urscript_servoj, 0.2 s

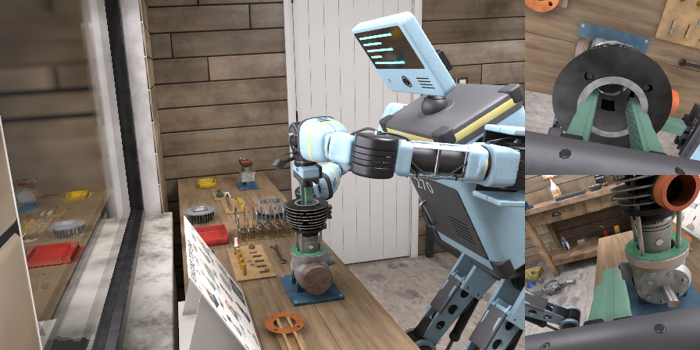R joints 50 71 -51 113 153 -48 77, 383 -193 157, 3 98 -18, 100 -3 0, 0. L joints 125 0 -89 81 99 -91 -99, 465 -83 266, -1 -3 -100, -2 -100 3, 34. Torso joints 406. Base. Camera 840 1206 672, -18 -96 -23, -98 20 -6
servoj([0.8763, 1.2374, -0.8986, 1.9666, 2.6722, -0.8455, 1.3521]) # right
rq_move(255) # right
servoj([2.1890, -0.0007, -1.5539, 1.4223, 1.7275, -1.5852, -1.7357]) # left
rq_move(177) # left
set_torso([0.406])
set_base([0.000, 0.000, 0.0000])

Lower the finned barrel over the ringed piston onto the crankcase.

servoj([0.8739, 1.2389, -0.8984, 1.9686, 2.6733, -0.8443, 1.3494]) # right
rq_move(254) # right
servoj([2.1908, 0.0015, -1.5486, 1.4280, 1.7271, -1.5843, -1.7290]) # left
rq_move(117) # left
set_base([0.000, 0.000, 0.0001])
